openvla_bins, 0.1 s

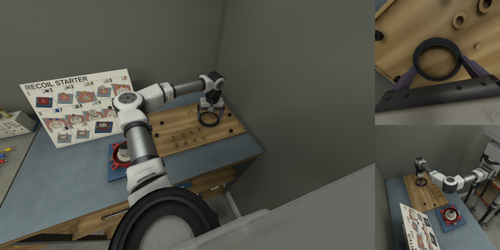R 122 -45 744, 1 65 76, -100 2 -1, 110. Base. Camera 571, 0 -65 -76

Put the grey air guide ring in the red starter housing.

128 128 128 128 128 128 202 128 128 128
